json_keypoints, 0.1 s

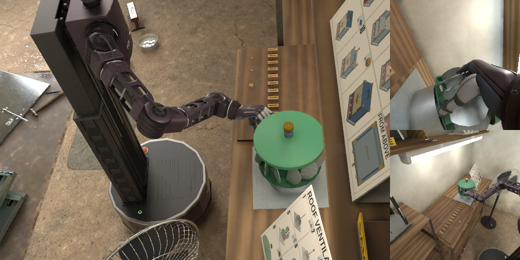R 577 -338 130, 53 -56 -63, 80 8 60, 61, tips 13 -11 103, 13 88 104, 6 37 63, -8 34 56, -18 32 50. Base. Camera 531 -1294 1356, -13 62 -77, 98 -2 -18
{"arm": {"points": [512.8, -270.9, 206.1, 544.5, -341.6, 106.0, 608.7, -335.2, 154.3], "thumb": [12.8, -10.9, 103.0], "index": [12.9, 87.6, 104.3], "middle": [5.6, 36.9, 62.7], "ring": [-8.2, 34.1, 55.8], "little": [-18.1, 32.4, 50.3]}, "base": [0.0, 0.0, 0.000]}

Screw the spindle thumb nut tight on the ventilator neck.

{"arm": {"points": [510.1, -273.1, 206.8, 542.5, -342.7, 106.2, 606.3, -336.6, 154.6], "thumb": [12.8, -10.8, 103.1], "index": [13.1, 89.4, 103.7], "middle": [5.6, 36.9, 62.6], "ring": [-8.3, 34.1, 55.9], "little": [-17.9, 32.3, 50.2]}, "base": [0.1, 0.0, 0.000]}
